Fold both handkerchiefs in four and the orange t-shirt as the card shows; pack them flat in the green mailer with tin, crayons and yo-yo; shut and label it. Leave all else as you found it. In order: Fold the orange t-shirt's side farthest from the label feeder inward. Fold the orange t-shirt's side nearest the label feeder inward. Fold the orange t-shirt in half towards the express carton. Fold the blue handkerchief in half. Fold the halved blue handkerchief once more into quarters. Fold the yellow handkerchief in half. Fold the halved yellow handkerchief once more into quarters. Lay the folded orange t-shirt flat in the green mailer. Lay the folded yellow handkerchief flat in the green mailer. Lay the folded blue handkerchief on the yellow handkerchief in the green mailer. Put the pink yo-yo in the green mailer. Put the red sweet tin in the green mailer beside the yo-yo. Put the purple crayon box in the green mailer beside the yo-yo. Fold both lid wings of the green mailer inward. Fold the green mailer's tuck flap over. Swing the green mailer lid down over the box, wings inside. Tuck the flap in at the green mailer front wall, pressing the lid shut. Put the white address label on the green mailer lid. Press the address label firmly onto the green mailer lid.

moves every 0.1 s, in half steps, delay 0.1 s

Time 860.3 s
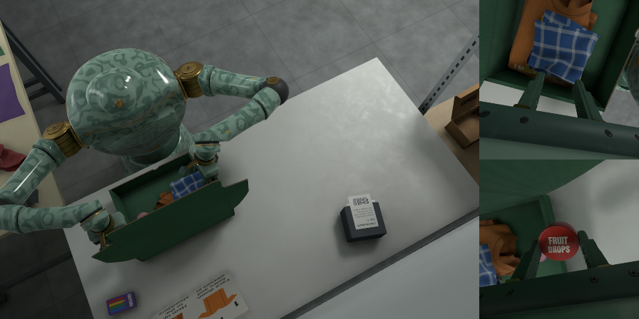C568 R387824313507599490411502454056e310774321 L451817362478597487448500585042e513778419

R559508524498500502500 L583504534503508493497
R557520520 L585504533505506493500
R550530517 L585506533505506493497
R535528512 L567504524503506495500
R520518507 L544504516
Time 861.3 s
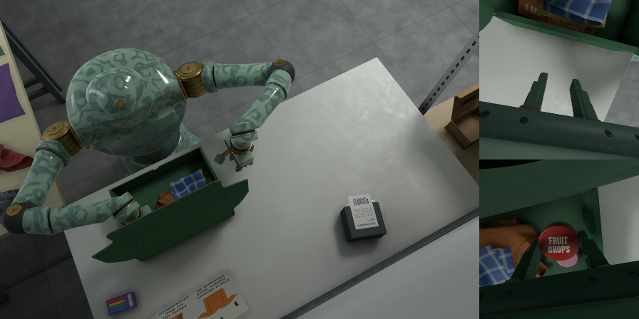C568 R404831318506599489411500455056e329773317 L478819372484598492454500589036e519784440

R506526501
R508540499
R508550499
R506558499504500501500
R504556499507500503500
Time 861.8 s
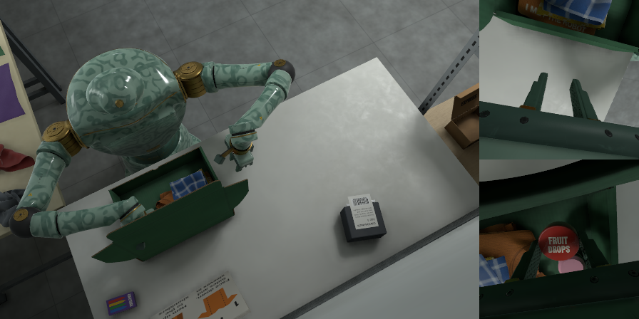C568 R405842318505599490411500455056e331778315 L478819372484598492454500589036e519784440

R502542500505500503500
R500526500502500502500
R498512500
hold
hold
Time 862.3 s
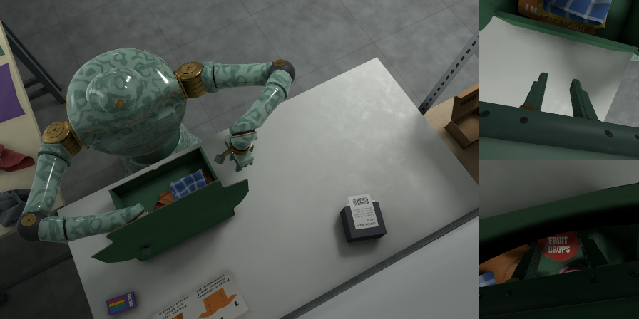C568 R406850318503600493411500455056e333784314 L478819372484598492454500589036e519784439

hold
hold
hold
R500498500
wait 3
R500500502
hold
hold
R500500500502500502505
R500498500502500500509
R498498500500500500500
